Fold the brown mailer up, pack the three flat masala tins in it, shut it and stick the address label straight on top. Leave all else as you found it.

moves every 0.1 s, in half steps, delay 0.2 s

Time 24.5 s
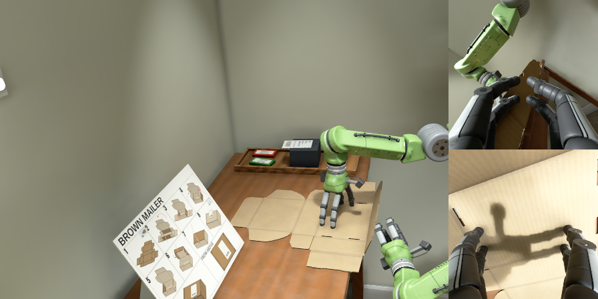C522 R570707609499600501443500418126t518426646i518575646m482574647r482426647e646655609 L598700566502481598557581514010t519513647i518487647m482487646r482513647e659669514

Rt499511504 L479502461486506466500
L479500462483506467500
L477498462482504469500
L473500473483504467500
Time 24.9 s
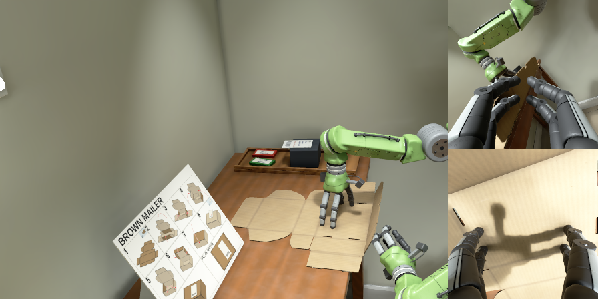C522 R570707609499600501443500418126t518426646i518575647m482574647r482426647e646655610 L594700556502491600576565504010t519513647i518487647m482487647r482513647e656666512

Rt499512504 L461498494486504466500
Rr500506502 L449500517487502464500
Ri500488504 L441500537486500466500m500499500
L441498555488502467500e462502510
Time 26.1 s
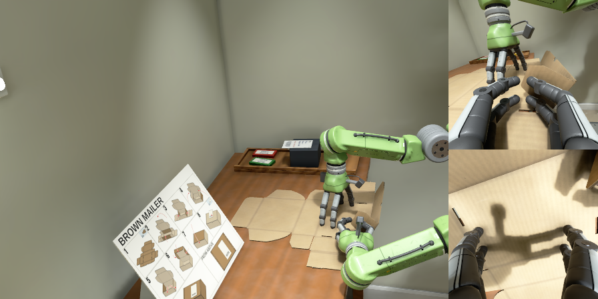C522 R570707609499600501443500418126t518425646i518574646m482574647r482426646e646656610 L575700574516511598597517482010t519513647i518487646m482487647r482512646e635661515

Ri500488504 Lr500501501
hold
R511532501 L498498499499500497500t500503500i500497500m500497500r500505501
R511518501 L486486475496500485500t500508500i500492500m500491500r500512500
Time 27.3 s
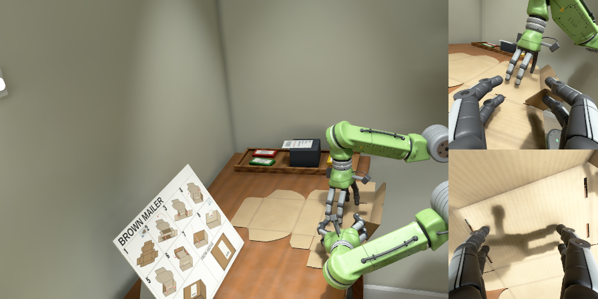C522 R575703606500600500440500420118t518432649i518567649m482572648r482428647e650656609 L564692564520513597595475484076t519546647i518455647m482455647r482546647e623652511

R521508486498508499500i500503499 L470480501493498465500t500518499i500482499m500482499r500518499
R513512491 L472482502495498466500t500511500i500486499m500486499r500514499
R508514497 L472482502495498466500t500507501i500491500
R504512502 L471480499493498465500t500505500r500503500
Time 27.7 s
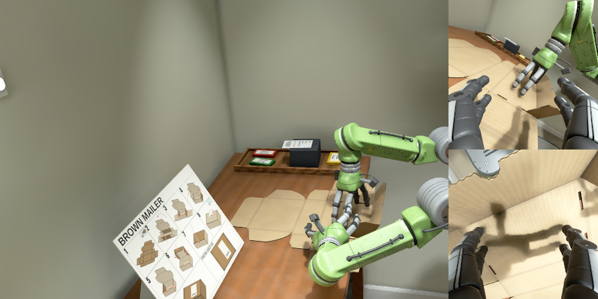C522 R580705602500600500435500424126t518426647i518574647m482573647r482426646e656658607 L556687564522510597583446486125t519570647i518429646m482429647r482571646e612649510

R502512501 L471480499493498465500t500503499
R502512501 L472480502496498464500t500501499
R502512501 L472480502496498464500
R504516502 L470480501495498466500
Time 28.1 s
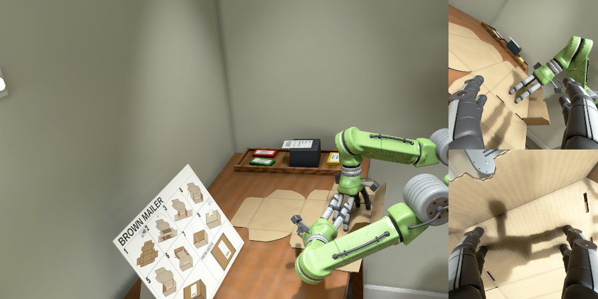C522 R580707602500600500435500424126t518425646i518574646m482574647r482426646e656659607 L549683563524508597565425490126t519574646i518426647m482426646r482574646e604644510

R504518502 L473482500494498468500
R504520502m500501500r500501501 L484490501495498479500
Rt500502501
Rt500503501
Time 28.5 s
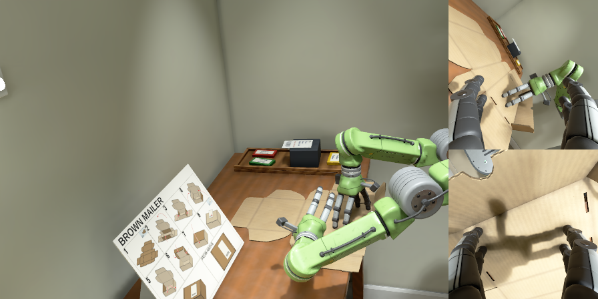C522 R580707602499600500435499424126t518424646i518574647m482573647r482425646e656659607 L544679563525506597547412493126t519574646i518426647m482426646r482574646e596639509

Rr500502501
hold
Rt500504501r500503501
L504500502
Rt500504502 L505498503
Rt500505502m500502499
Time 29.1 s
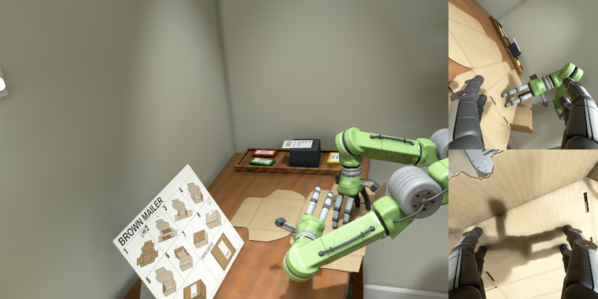C522 R580707602499600500435499424126t519424646i518574646m482574647r482425646e656659607 L544679563524506597547412494126t519574646i518426647m482426646r482574646e596639509

Rr500503502
Rt500505502r500503502
hold
Rr500504502 Lt500502499i500499499m500498499r500502499
Rt500505503i500500501 Lt500509496i500491496m500491496r500509496
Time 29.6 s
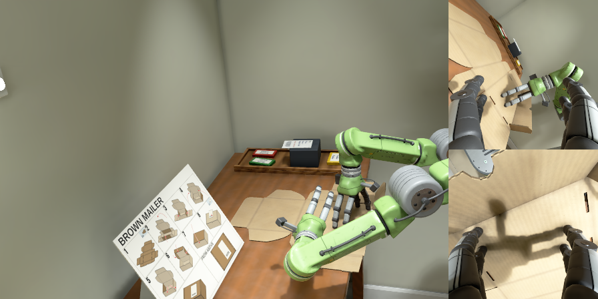C522 R580707602499600500435500424126t519425646i518574646m482574646r482425647e656659607 L544679563524506597547412494126t519574646i518426647m482426646r482574646e597639509

Lt500518489i500481490m500481490r500519490
Rt499506502r500504501 Lt500523484i500476485m500476485r500524485
Lt500519485i500480486m500480486r500520486
Li500488490
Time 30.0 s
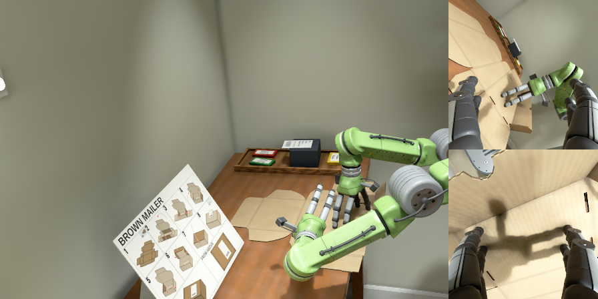C522 R580707602500600500435500424126t519426647i518574647m482574646r482426647e655659607 L544679563524506597547412494126t519591636i518410638m482410638r482590638e597639509

Rm500501500 Lt500503496
Ri500499500
hold
R504520500502502505500 L499500502
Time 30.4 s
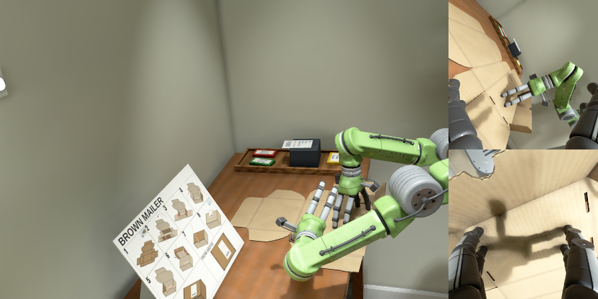C522 R580707602500600500435500424126t519426646i518575647m482574646r482426647e655659607 L544679563524506597547412494126t519601627i518398629m482398629r482602629e597639509

R506518496504502515500i500499500 L498500504e502510501
R507516495506500523500e528528498 L498498504500502500500e501514503
R505516494507500526500e530518497 Le499512502
R505516494506500528500t500508503m500499500r500504501 L498496504
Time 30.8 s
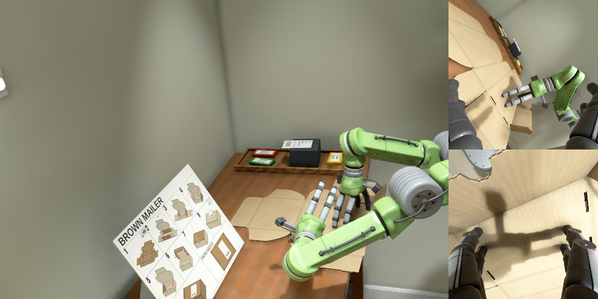C522 R580707601493600503435498424126t518424646i518574647m482575646r482426646e658661606 L544679563525506597547412493126t519600627i518398628m482398629r482602629e597640509

R507516495506500528500t500510503 L498496504499502502500
R507516495506500528500t500511504 L496498503
R505516494506500528500t500512504e536524500 L496498503e501512503
R504516496506498528500i500501499e531514500 L496498503498500499500e502510501
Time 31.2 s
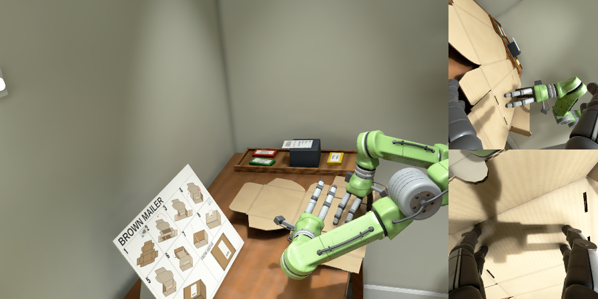C522 R580706601473596510436490424126t518422645i518573647m482574646r482427647e670667605 L543679564526506596547412493126t519600627i518398628m482398629r482602629e596641510

R504516496506498528500t501513505r500502501 L498500504498502499500
R504516497504498524500t501514505i500502499e539556502 L503500517e506514510
Rt501515505r500501501 L511502541e533540523
Rt501515505i500501500 L520502559
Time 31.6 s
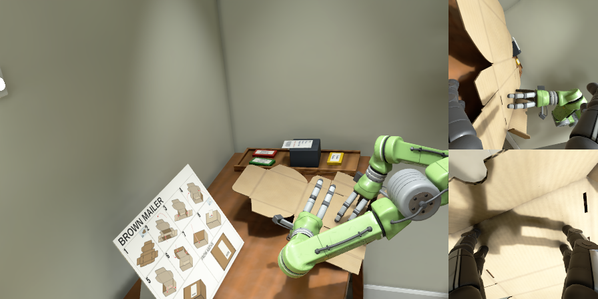C522 R581706600459590515438485423126t518423645i518574646m482574646r482427647e678669605 L543678565527507596547412493126t519600627i518398628m482398629r482602629e596642510

Rt501516505 L525500571
L529502577
Rt501517505r500500501 L529500580
R496518498496500503500t501517506i500501501 L529502575502500501500
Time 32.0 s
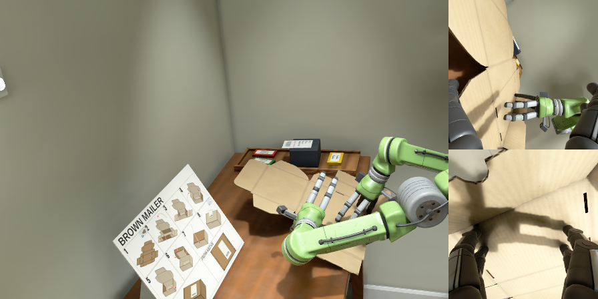C522 R581705600457589516438484423126t518423645i518574646m482574646r482428647e680674605 L548678580527508596547412494126t519600627i518398628m482398629r482602629e605653518

R494520499492500494500r500499500 L521508544504502506500
R492520498488500483500t501518506i500500501r500499499 L513514509505504512500
R490522497488500479500 L510516494506506514500
R491524500488500479500t500515504r500498499 L511516492506508514500
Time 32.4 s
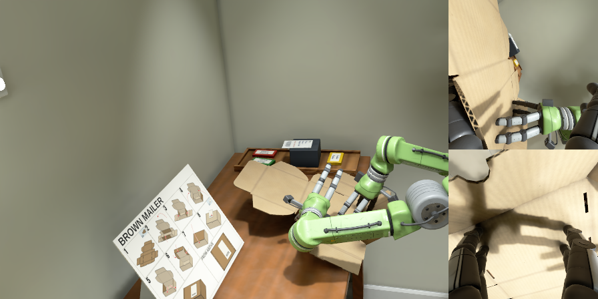C522 R581705600461591515437486423126t519426647i518575647m482574646r482428648e678673605 L553679590528507596550414492126t519600627i518398628m482398629r482602629e609657522

R491524500489500477500 L511514492504506513500
R494526499490500475500t500514503r500499499e454484502 L511514492504506515500
R494530499490502475500t500512503r500499499e454482502 L511514492505506516500
R494532499491502473500t500510502e453478504 L511512492505506516500i500502502
